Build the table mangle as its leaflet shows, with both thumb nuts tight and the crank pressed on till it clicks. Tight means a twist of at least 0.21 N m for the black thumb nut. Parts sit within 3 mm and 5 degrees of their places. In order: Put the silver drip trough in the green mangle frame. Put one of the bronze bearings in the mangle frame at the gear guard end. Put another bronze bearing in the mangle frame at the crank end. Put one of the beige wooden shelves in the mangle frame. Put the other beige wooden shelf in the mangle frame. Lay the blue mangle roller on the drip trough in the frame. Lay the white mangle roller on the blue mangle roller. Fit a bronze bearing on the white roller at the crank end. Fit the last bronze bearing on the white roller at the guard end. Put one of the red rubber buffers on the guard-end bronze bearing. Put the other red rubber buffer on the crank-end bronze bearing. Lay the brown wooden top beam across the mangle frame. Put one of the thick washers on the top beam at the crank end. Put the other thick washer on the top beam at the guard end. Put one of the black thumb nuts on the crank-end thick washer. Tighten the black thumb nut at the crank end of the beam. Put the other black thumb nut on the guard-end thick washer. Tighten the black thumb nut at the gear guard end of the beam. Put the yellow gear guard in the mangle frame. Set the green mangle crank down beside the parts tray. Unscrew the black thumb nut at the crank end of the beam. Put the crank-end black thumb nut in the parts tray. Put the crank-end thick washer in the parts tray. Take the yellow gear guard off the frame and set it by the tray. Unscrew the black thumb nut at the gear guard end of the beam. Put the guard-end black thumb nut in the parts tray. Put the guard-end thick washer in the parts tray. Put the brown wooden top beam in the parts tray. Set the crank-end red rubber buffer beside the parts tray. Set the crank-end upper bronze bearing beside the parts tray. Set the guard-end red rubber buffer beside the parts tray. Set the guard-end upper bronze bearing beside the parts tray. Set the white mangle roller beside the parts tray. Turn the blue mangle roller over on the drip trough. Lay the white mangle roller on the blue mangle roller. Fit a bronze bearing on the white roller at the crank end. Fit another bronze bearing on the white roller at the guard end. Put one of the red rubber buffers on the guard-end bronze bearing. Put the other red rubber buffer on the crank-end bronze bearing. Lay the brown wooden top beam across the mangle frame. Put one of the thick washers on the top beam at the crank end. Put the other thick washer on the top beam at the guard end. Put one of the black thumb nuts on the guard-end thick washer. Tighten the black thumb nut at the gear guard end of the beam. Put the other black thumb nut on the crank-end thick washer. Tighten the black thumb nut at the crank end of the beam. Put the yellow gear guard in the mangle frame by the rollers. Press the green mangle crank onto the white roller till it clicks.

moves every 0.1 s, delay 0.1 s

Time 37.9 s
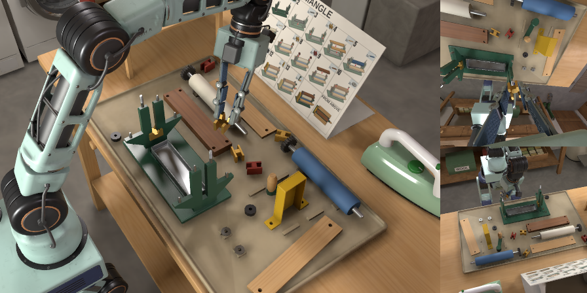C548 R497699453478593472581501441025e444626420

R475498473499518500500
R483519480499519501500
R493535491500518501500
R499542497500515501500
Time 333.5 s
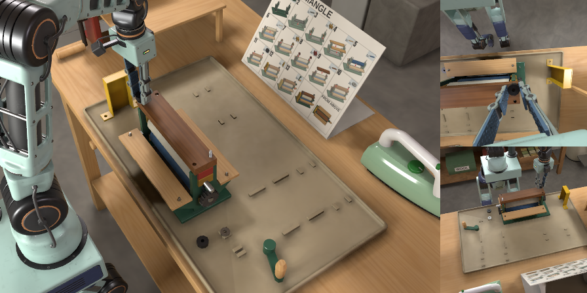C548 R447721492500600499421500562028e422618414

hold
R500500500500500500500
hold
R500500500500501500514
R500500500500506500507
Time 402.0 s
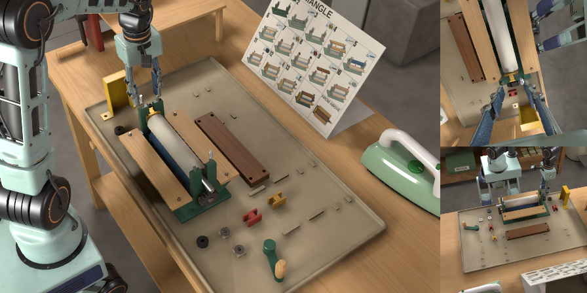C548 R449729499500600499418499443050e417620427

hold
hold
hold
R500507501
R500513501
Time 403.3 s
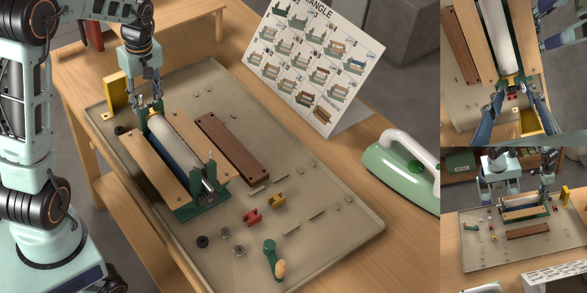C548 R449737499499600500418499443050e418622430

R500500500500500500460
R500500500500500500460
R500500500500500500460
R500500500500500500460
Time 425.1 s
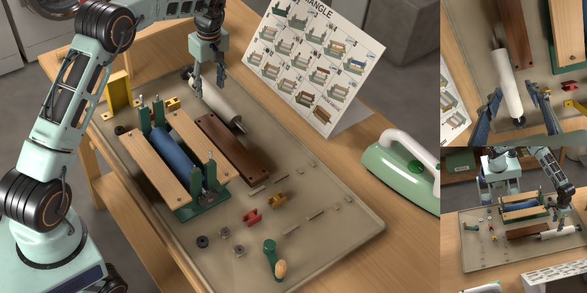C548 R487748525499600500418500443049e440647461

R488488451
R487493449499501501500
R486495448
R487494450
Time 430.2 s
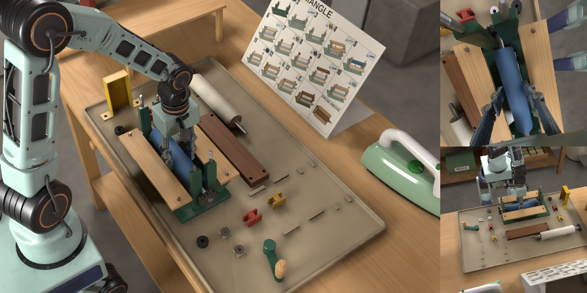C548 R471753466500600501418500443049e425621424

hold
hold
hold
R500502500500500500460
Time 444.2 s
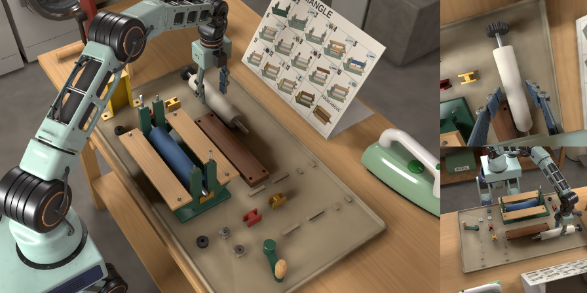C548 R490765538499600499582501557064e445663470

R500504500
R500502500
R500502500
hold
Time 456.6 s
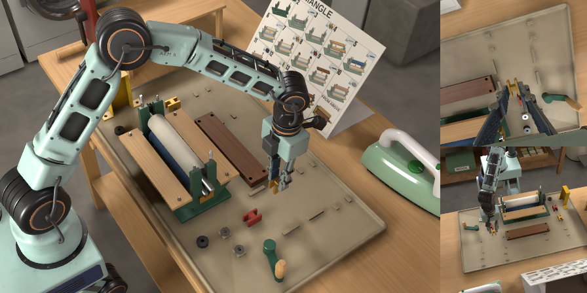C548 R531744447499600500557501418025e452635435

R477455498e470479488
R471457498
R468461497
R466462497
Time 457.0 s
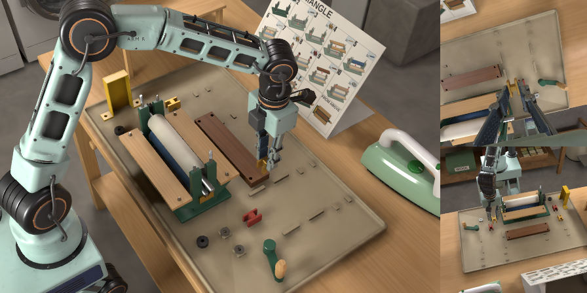C548 R519723446499600500557501418025e437625427

R464463497
R464462497
R465463497
R465465497
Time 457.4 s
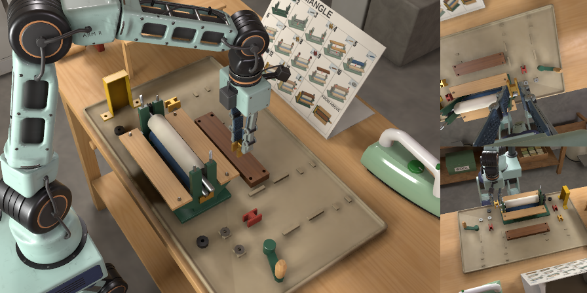C548 R505708445500600500557500418025e423618414

R461471497
R461483497
R471510499
R485535500
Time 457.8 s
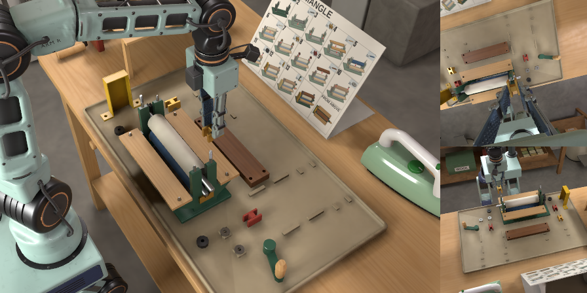C548 R488700443500600500557500418025e413616401

R495545501
R498541500
R499532499
R500522500
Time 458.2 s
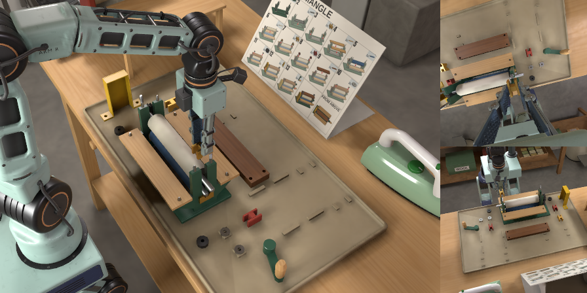C548 R487716443498600499557500418025e416616404

R500513500
R500508500
R500504500
R500502500
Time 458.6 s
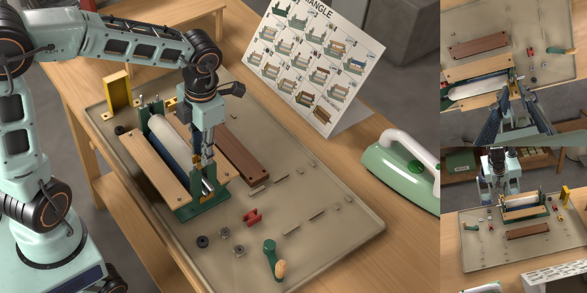C548 R487722443499600500557501418025e417616406

hold
hold
hold
R500500500
R500502500
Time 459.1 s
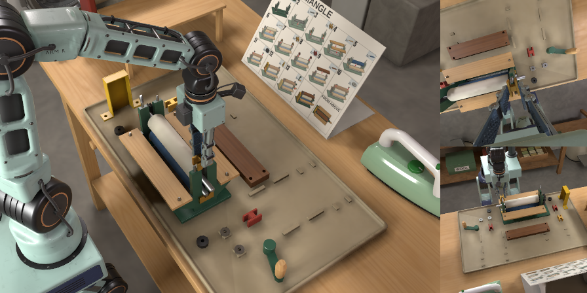C548 R487723443499600500557501418025e417616406

R500504499
R500505499
R500505500
R500505500500501500500
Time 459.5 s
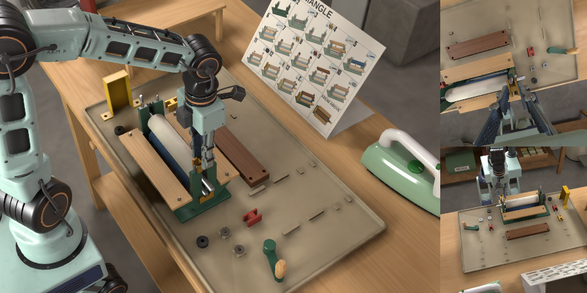C548 R487725443499600500557501418025e417617407

R500505500
R500505500
R500504500500500499500
R500503500
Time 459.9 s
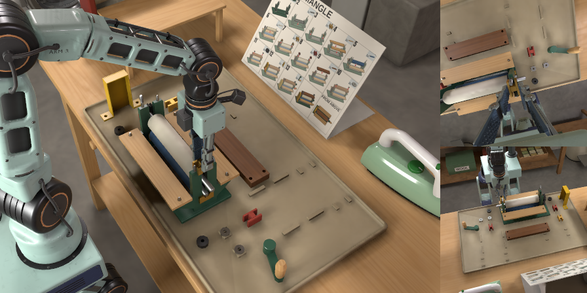C548 R487727443499600500556500417025e418617408

R500502500
hold
hold
hold
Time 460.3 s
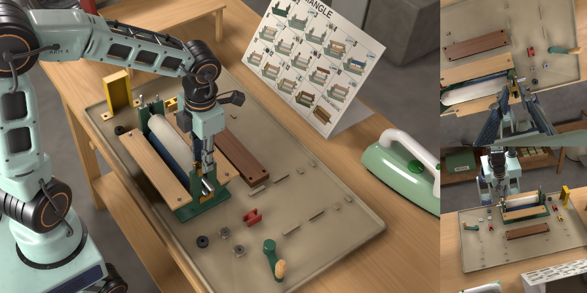C548 R487727443499600500556500417025e418617408

R500505500
R500510500
R500514500
R500513500
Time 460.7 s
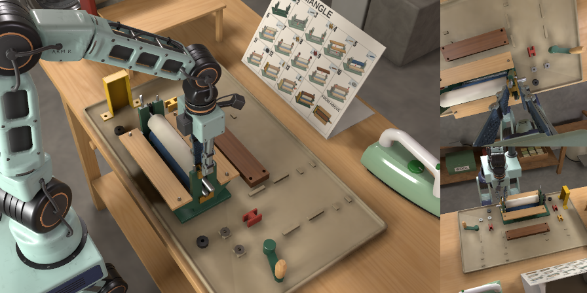C548 R487731443499600500556500417025e419617410

R500510500
R500506500
R500503500
R500502500500500500515
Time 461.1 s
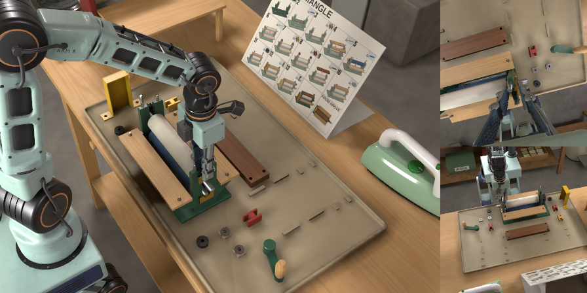C548 R487735443499600500556500417025e420617412

R500501500500500500507
hold
hold
R500499500
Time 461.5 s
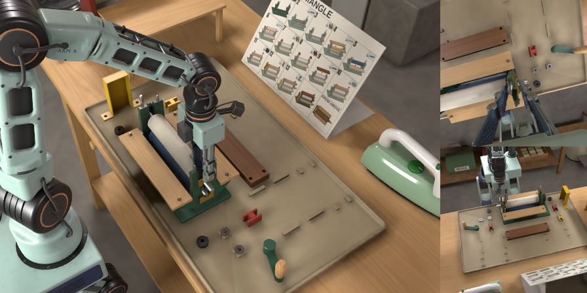C548 R487735443499600500556500417032e420617412

R500490500
R500479501
R499465502
R498456505500500500510
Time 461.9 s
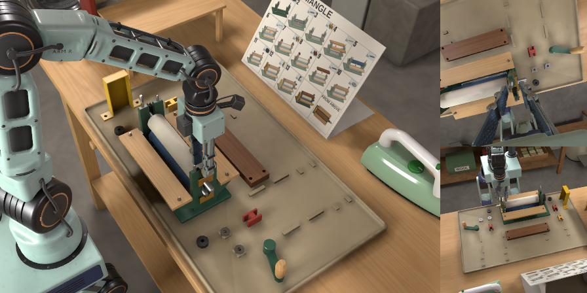C548 R487726444500600500556500417032e417617407

R494460517
R491471532500501501500
R488492544
R487510549
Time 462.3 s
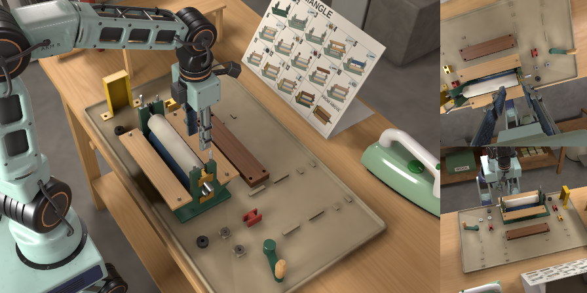C548 R483714456499600500556500417042e416616407

R486520549
R486522548
R486522547e504507533
R486522548501501500500
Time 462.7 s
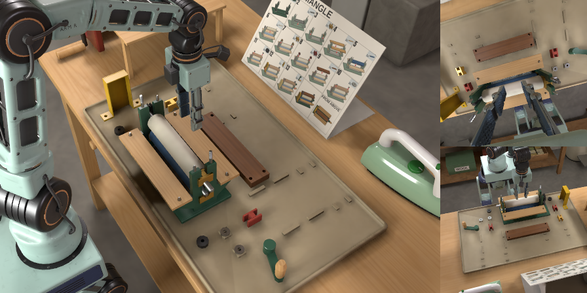C548 R477724479499600499555500417042e419619421

R486522549
R486522548
R486522547
R486522548
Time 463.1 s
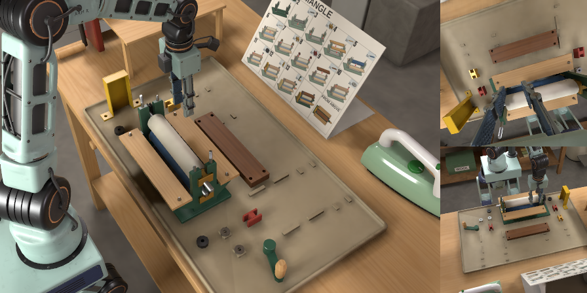C548 R471734500499600499555500416042e421625437

R486522548
R487522547
R486522548501501500500
R487522546
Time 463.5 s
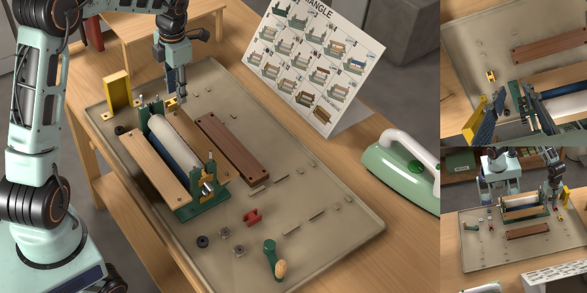C548 R465742518499600499554500416042e422634452

R488524541
R490527535
R494526523
R497522512
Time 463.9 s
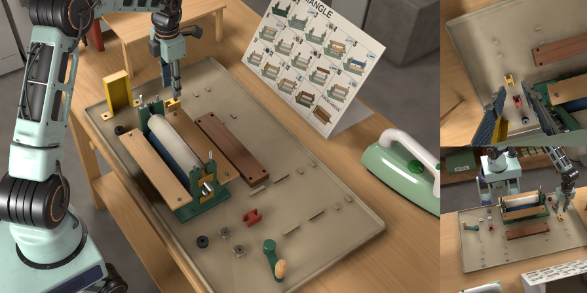C548 R461753532499600499554500416042e423644464

R499514504
R500509501
R501504500
R501502500
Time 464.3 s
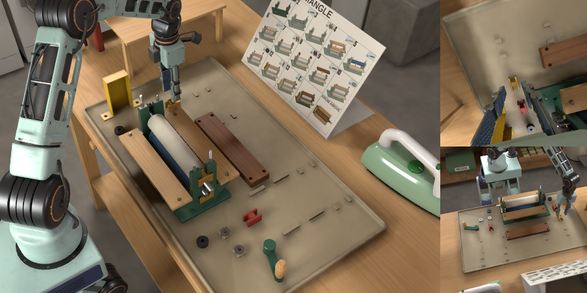C548 R461758534499600499554500416042e424646466

hold
hold
hold
R500507500
R500514499500499499500
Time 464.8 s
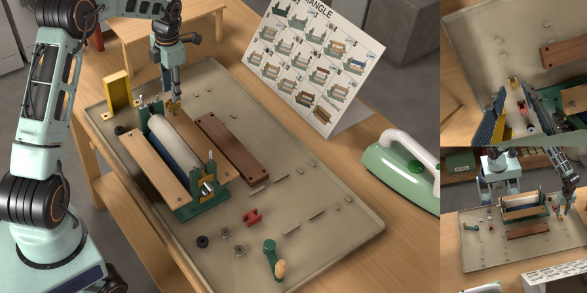C548 R461759534499600500554500416042e424647466

R500517499500498499500
R500513500500498500500
R500509500
R500506500
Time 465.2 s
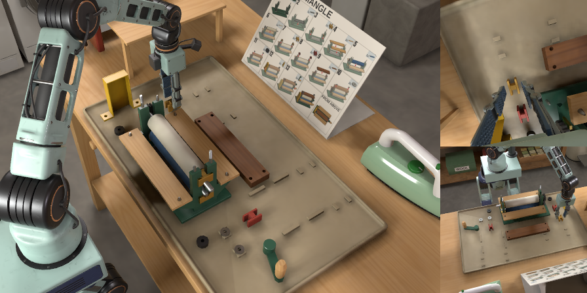C548 R461765533499600500556500417042e424649468

hold
R500502500
R500501500500500500460
R500501500500500500460
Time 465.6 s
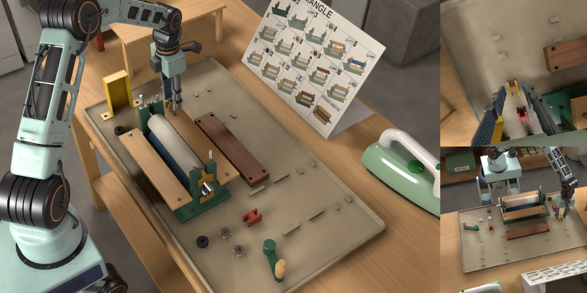C548 R461766533499600500556500417042e425649468

R500500500500500500460
R500500500500500500467
hold
hold
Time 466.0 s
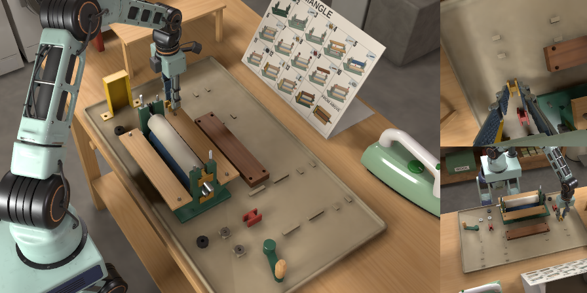C548 R461766533499600500556500417025e425649468

R500499500
R500493500
R500486500e494495497
R500476500
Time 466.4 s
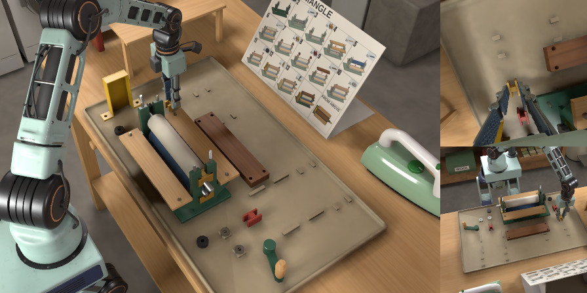C548 R461763533499600500556500417025e424648468

R499466500
R499457497
R499451492
R497452485
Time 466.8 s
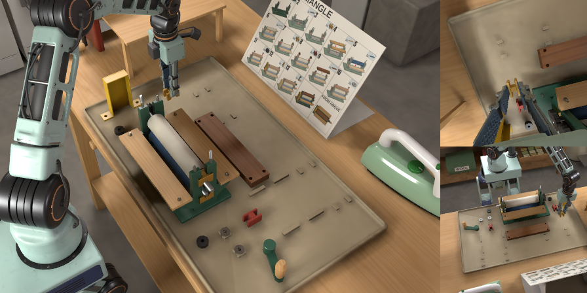C548 R460746532500600500556500417025e421641461

R495455478499499500500
R493459470
R491462464
R490466460
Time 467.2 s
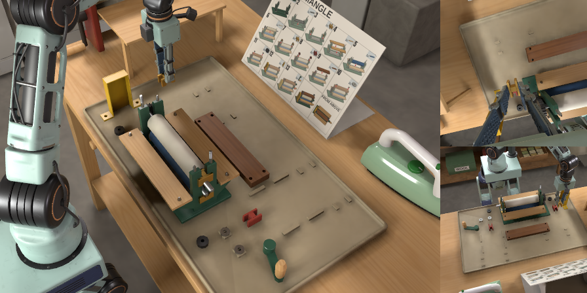C548 R458730522500600500557500418025e418629447

R491468459
R491470459
R490473460
R491488464
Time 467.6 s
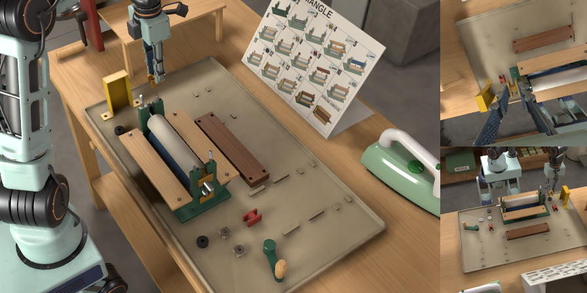C548 R454716505500600500557500418025e414620427

R494505472
R497517485
R499519495
R500515500
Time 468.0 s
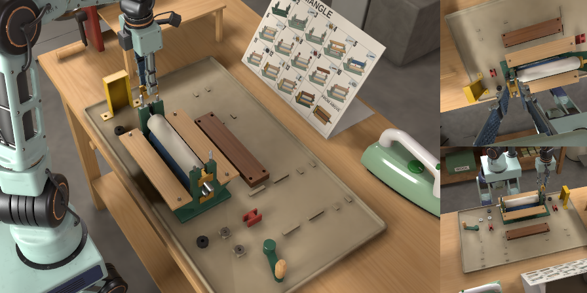C548 R452718495500600499557500418025e413619422

R500509500
R500504500
R500502500
R500501500
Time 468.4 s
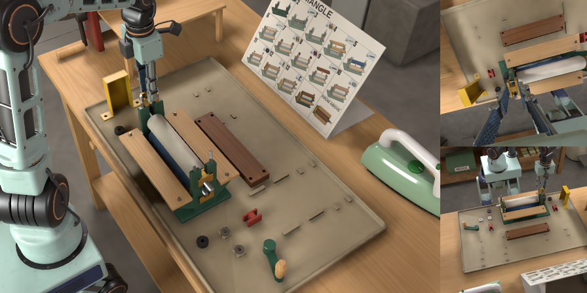C548 R452722495500600499557499418025e414619423

hold
hold
hold
R499502500
R499504500
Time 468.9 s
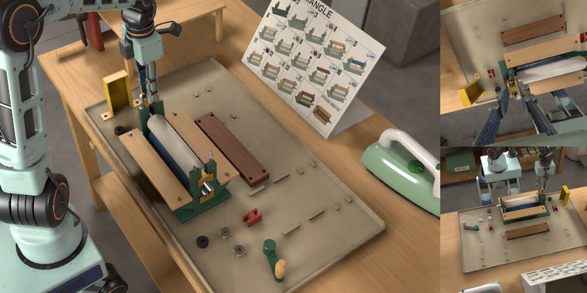C548 R452723495500600499557499418025e414619423

R499505500
R500504500
R500504500
R500505500
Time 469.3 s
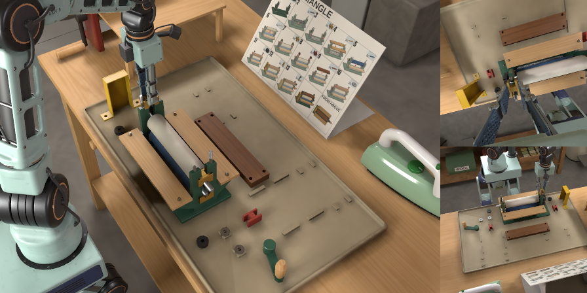C548 R452725495500600499557499418025e414619424

R500505500
R500505500
R500504500
R500503500
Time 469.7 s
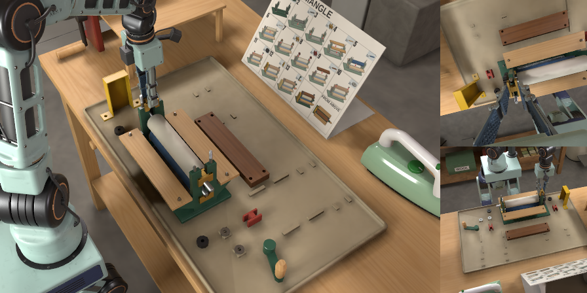C548 R452727495500600499557499418025e414620425

hold
hold
hold
R500505500
R500511500
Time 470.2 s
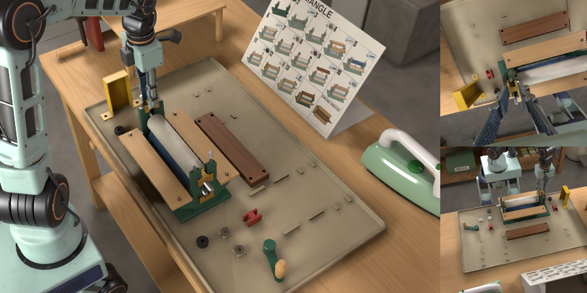C548 R452728495500600499557500418025e414620425

R500514500
R500513500
R500510500
R500506500
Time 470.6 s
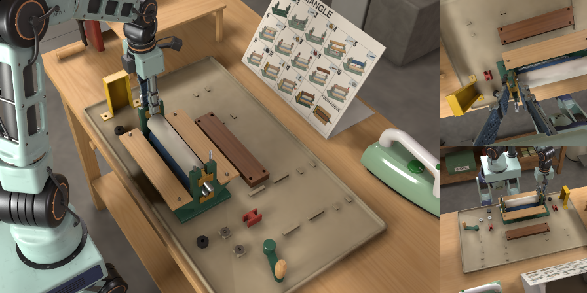C548 R452734495500600499557499418025e414621428

R500503500
R500502500500500500514
R500501500500500500507
hold
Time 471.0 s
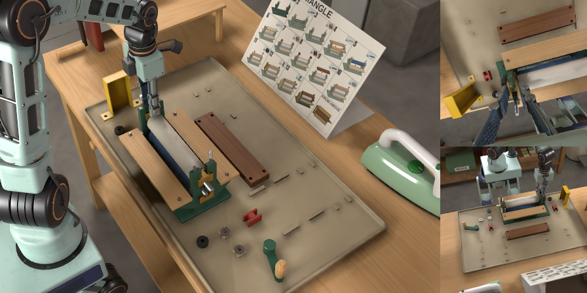C548 R452735495500600499557499418032e415621429

hold
R500498500
R500491500
R500482500
